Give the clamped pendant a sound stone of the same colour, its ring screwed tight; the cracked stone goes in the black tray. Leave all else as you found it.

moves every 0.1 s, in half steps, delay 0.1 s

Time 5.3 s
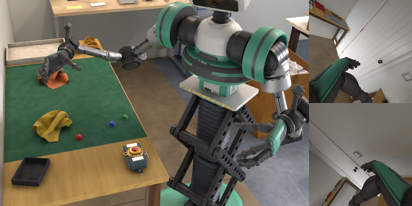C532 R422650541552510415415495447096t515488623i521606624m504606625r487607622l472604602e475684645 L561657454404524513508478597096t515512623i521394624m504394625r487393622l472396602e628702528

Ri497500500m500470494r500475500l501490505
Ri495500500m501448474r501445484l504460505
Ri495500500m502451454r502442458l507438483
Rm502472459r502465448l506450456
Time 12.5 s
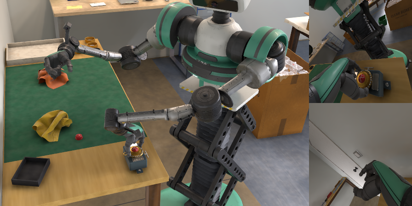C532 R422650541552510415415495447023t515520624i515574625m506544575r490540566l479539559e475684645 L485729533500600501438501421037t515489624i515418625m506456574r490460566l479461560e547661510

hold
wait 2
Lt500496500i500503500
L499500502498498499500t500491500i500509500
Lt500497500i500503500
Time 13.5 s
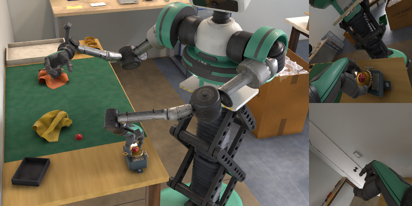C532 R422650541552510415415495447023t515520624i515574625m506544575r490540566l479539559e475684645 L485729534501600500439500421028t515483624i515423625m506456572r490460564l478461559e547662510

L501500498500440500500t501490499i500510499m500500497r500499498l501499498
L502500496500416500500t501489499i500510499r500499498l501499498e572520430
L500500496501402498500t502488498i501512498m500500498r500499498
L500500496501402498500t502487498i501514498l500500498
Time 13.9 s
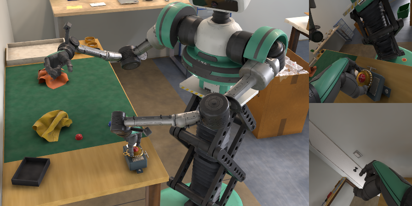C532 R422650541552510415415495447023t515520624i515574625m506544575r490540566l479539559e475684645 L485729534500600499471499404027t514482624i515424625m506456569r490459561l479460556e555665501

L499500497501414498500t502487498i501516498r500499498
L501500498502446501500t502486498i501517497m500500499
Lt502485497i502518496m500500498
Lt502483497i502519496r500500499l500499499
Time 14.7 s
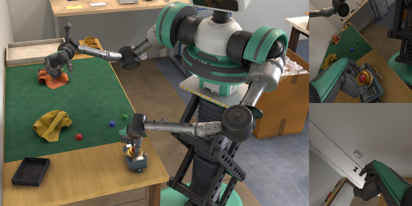C532 R422650541552510415415495447023t515520624i515574625m506544575r490540566l479539559e475684645 L485729534500600500530500405026t514481624i516424625m506455565r490458558l478459553e570668491

L502500501501416498500t502484497i501517497
L503500503501408498500t502486497i501516497e558524489
L503502503500408500500m500500499e556554510
L501502503498410499500
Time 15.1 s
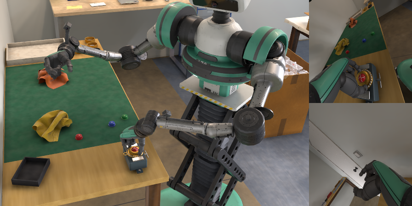C532 R422650541552510415415495447023t515520624i515574625m506544575r490540566l479539559e475684645 L485729534501600500574499433026t514481624i515424625m506455563r490457556l478459551e579668486

L501502503500436500500i502515498
L500502500500470500500
Lt502486498
hold
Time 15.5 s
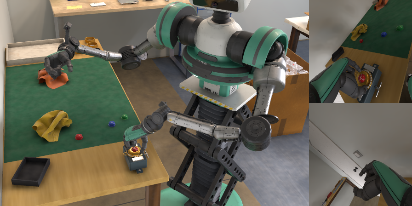C532 R422650541552510415415495447023t515520624i515574625m506544575r490540566l479539559e475684645 L485729534499600501596501472026t514481624i516424625m506455563r490457556l478459551e585676489

L502502501499498497500
L502502501499480497500
L504502502499456497500
L504502502499430497500
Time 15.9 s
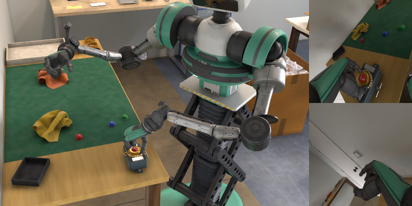C532 R422650541552510415415495447023t515520624i515574625m506544575r490540566l479539559e475684645 L485729535500600500597501477027t513481624i516425625m506455563r490457556l478459551e585677489

L502502501498414495500
L502502501498406495500
L502504501497404497500t503487497i500515497
L502506501497402497500
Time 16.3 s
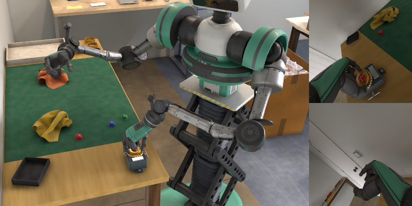C532 R422650541552510415415495447023t515520624i515574625m506544575r490540566l479539559e475684645 L485728534499600501595500532026t513481624i516424626m506455563r490457556l478459551e583685498

L502506501498402495500e444528574
L502506501500410496500
L502508501500420496500
L504508502500446496500
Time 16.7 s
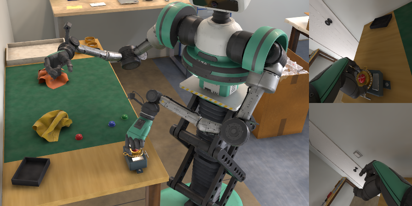C532 R422650541552510415415495447023t515520624i515574625m506544575r490540566l479539559e475684645 L484728534498600500554501584027t514482624i515425625m506455563r490457556l478459551e574691512

L504508502500474496500
hold
hold
L504500502502502494500t502490499i501509499
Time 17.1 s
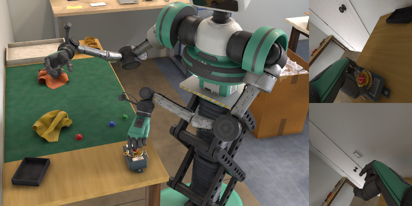C532 R422650541552510415415495447023t515520624i515574625m506544575r490540566l479539559e475684645 L484728534498600499532502595027t514482624i515425625m506455563r490457556l478459551e569692518

L501492503502510496500t500498500i500502500
L498490504503538499500t499501500i500499500
L499490502503568499500t499502500e536486439
L504490502503592499500t499502500i500499500e549476421
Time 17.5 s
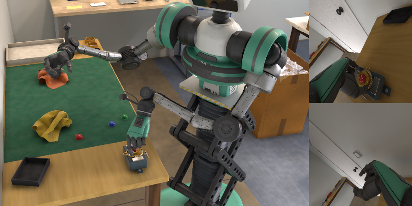C532 R422650541552510415415495447023t515520624i515574625m506544575r490540566l479539559e475684645 L484727535499600500542501591029t515483624i515423625m506455563r490457556l478459551e571692516

L504492502502602501500t499503500i500499500e557470417
L502494501504606502500t500506500i500495500m500501503r500501502l500501501e557464424
L500496500504606502500m500501506r500502504l501503503
L501494498503606503500t501503500m500500506r500501503l501502505
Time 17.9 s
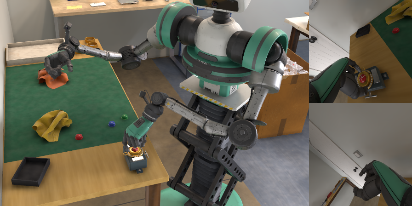C532 R422650541552510415415495447023t515520624i515574625m506544575r490540566l479539559e475684645 L485726535501600499590500543033t514486624i515421625m506455563r490458557l478459551e581686500

L501496498503606503500m500500506r500501506
L499498497505604504500m500500505
L499498497506602502500m500501504r500501505l500500502
L497498497504600502500r500500502
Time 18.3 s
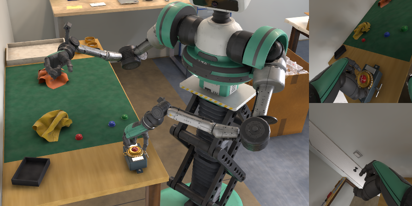C532 R422650541552510415415495447023t515520624i515574625m506544575r490540566l479539559e475684645 L485726535501600499595499469037t515489624i515418625m506456571r490459563l479461556e585676489

L496498498503600503500m500500502r500500502l500500502
L498500499503604503500m500500501
L500500500501606503500l501500502
L499500502501608503500
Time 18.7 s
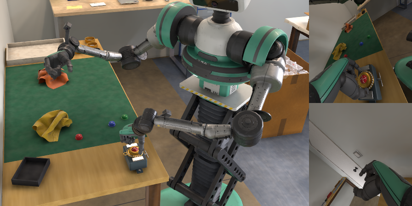C532 R422650541552510415415495447023t515520624i515574625m506544575r490540566l479539559e475684645 L485726534500600500551499414037t515489624i515418625m506456574r490460566l478461558e576671489

L499504502502608501500
L499504502502604501500e404468561
L501504503499598502500e411456561
L500508500499580502500
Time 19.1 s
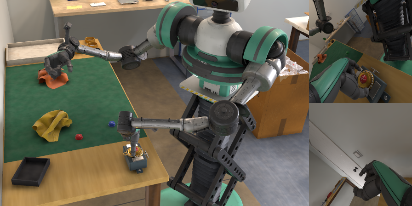C532 R422650541552510415415495447023t515520624i515574625m506544575r490540566l479539559e475684645 L485727534500600501478501402037t515489624i515418625m506457574r490460566l479461559e558667500

L500512496499558502500
L502512496500532500500
hold
hold
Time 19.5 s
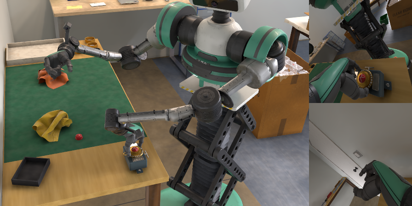C532 R422650541552510415415495447023t515520624i515574625m506544575r490540566l479539559e475684645 L485729534500600501439501421037t515489624i515418625m506457574r490460566l479461559e547662510

hold
hold
Lt500498500i500502500
Lt500493500i500507500
L501500498500498500500t500493500i500508500
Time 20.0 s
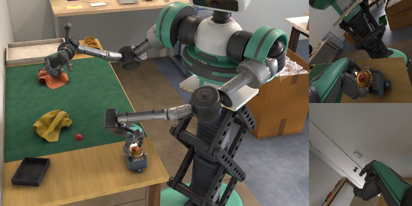C532 R422650541552510415415495447023t515520624i515574625m506544575r490540566l479539559e475684645 L485729534500600500438501421036t515488624i515419625m506457574r490460566l479461559e547662511

L501500498500492500500i500504500m500500499r500500499
L502500501498464499500t501492499i501508499m500500497r500500497l500500498e528506464
L502500501498432499500t501487498i501514498
L503500499499406497500i501513498m500500497r500500497l501500497
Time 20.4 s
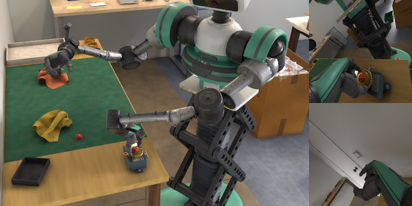C532 R422650541552510415415495447023t515520624i515574625m506544575r490540566l479539559e475684645 L485729534500600499452500412028t515483624i515424625m506456572r490460564l479461558e549663508

L502498496501392498500t502485498i501514498m500500497r500500497e594524422
L501498498501386498500m500500497l501499497
L503498499500386500500m500500497r500500497
L502498501500392500500m500500497l500500498
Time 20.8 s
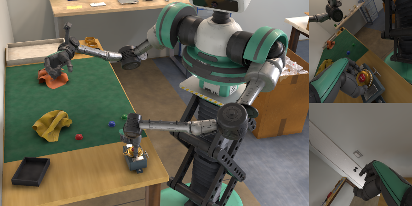C532 R422650541552510415415495447023t515520624i515574625m506544575r490540566l479539559e475684645 L485729534501600499525499403026t514481624i515424625m506456569r491460561l480460555e566667493

L502498501500398500500m500500497r499500497l500500498
L502498501501404498500e551506482
L502498501501408498500t502487498i501516497m500500497r500499498l500499498
L503498503498408499500
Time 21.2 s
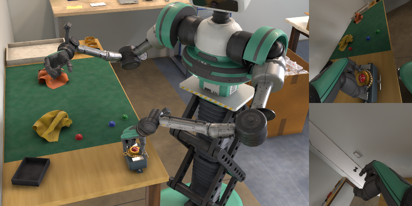C532 R422650541552510415415495447023t515520624i515574625m506544575r490540566l479539559e475684645 L485729534501600500582499443026t514481624i515423625m506456565r490460558l479460553e580668486

L503498503498400499500
L501498503498392499500m500499499r499499499l500499499
L501498503499388497500
L501496503497386497500
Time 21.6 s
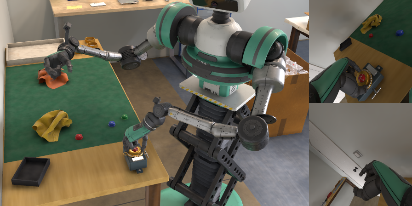C532 R422650541552510415415495447023t515520624i515574625m506544575r490540566l479539559e475684645 L485728535500600501599500511026t514481624i514424625m506456563r490459557l479459551e584676489

L498496504497384497500i503516497r500498499
L498496504497386497500e434538583
L498496504497394497500
L498496504497410497500
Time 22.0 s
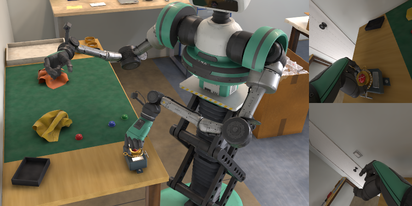C532 R422650541552510415415495447023t515520624i515574625m506544575r490540566l479539559e475684645 L484728534500600501561499579027t514481625i515424625m506455563r490457556l478459551e574686504

L500496504496444498500
hold
hold
hold
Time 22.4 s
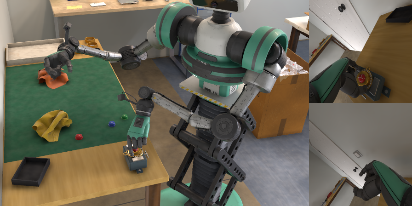C532 R422650541552510415415495447023t515520624i515574625m506544575r490540566l479539559e475684645 L484727534499600500532500595027t514481625i515424625m506455563r490457556l478459551e567689514

L498492504501502498500t501493499i500508499
L498488504501510498500t499500500i499500500
L499488502502538501500t500501500i500499500
L502490501501568503500t500502500i501499500e538484438
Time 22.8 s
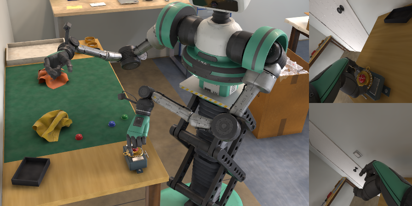C532 R422650541552510415415495447023t515520624i515574625m506544575r490540566l479539559e475684645 L484726535500600500537500593028t514482625i514422625m506455563r490457556l478459551e567689514

L504494500501590503500t500503500i501499500e551474421
L503496499502600501500t500504500i500497500m500500501
L501496498502606501500t501507500i500495500m500501505r500501502l501502503
L501496498503608503500i500496500m500501506r500502506l500502505e549452431
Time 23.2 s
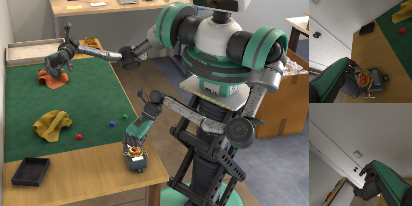C532 R422650541552510415415495447023t515520624i515574625m506544575r490540566l479539559e475684645 L484725535501600500586500552032t514485625i515420625m506455563r490457556l478459551e576684500

L501496498503608503500t501503500i500498500m500500506r500501504l500501504
L501496498503604503500m500500506r500503504l500500502
L499498497503600503500m500500505r500502504l500500502
L497498497503596503500
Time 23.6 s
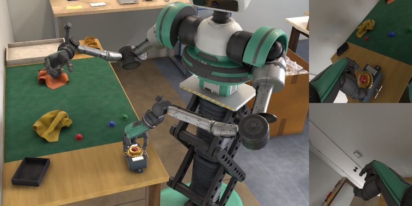C532 R422650541552510415415495447023t515520624i515574625m506544575r490540566l479539559e475684645 L485726535501600499598499479038t515489625i515417625m506456572r490460562l478460556e583674488

L498498495503592503500
L499498497504592502500m500500501r500499502l501500502
L498500499502594501500
L497500501501600503500
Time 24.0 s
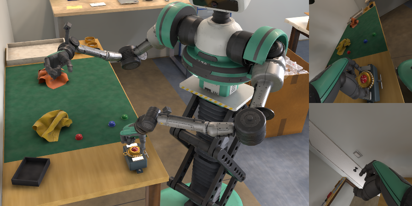C532 R422650541552510415415495447023t515520624i515574625m506544575r490540566l479539559e475684645 L485726535501600499563499423038t515489625i515417625m506456574r490460565l479461558e579667486

L500502500501606503500l500500501
L500504500502608501500
L499504502502606501500
L501504503501602503500e409472569
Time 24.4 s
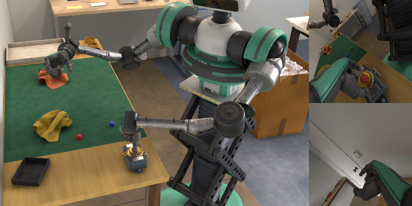C532 R422650541552510415415495447023t515520624i515574625m506544575r490540566l479539559e475684645 L485727534500600500494500400038t515489625i515417625m506456574r490460566l478461559e564666494

L502506501499588502500
L502512496497566501500
L502514496498542499500
L502508496498520499500
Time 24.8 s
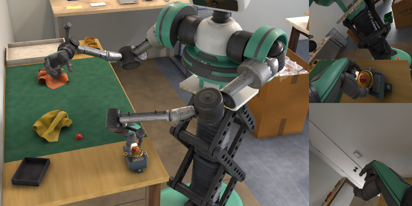C532 R422650541552510415415495447023t515520624i515574625m506544575r490540566l479539559e475684645 L485728534500600500442501418038t515489625i515417625m506456574r490460566l478461559e549662507

hold
L501500498499500502500
hold
hold
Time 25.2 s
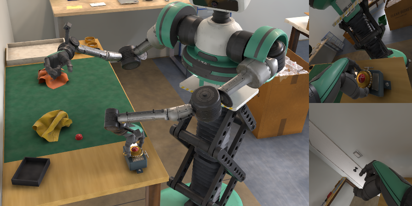C532 R422650541552510415415495447023t515520624i515574625m506544575r490540566l479539559e475684645 L485729534500600500438500422038t515489625i515417625m506456574r490460566l478461559e547662510

hold
Lt500496500i500505500
Lt500490500i500511500
L500500500500498500500t500493500i500507500
L500500500500492500500t500496499i500504499m500500499
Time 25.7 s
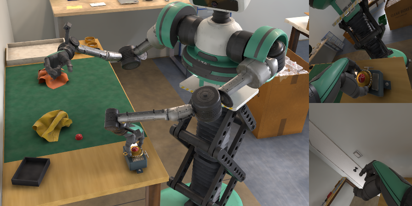C532 R422650541552510415415495447023t515520624i515574625m506544575r490540566l479539559e475684645 L485729534500600500438500421029t515484625i515423626m506456574r490460566l478461559e547662510

L500500500501464498500t501493499i501508499m500500497r500500497l501500498
L500500500499432497500t501488498i501513498e552518441
L501498498499406497500m500500497r500500497l501500497
L502498496501394498500t501485497i501515497m500500497r500500497
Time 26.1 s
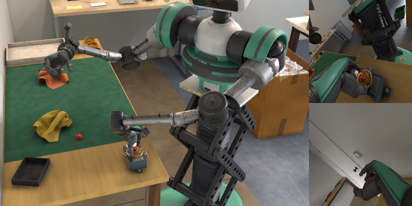C532 R422650541552510415415495447023t515520624i515574625m506544575r490540566l479539559e475684645 L485729534501600499467499406027t515482624i516425625m506456571r490460563l479461557e552664504

L501498498500386500500m500500497r500500497l500500498e602520429
L503496499500386500500t502486498m500500497r500500497l500500498
L502496501500392500500t502487498m500500497r500500497l500499498
L502496501501400498500e566504471
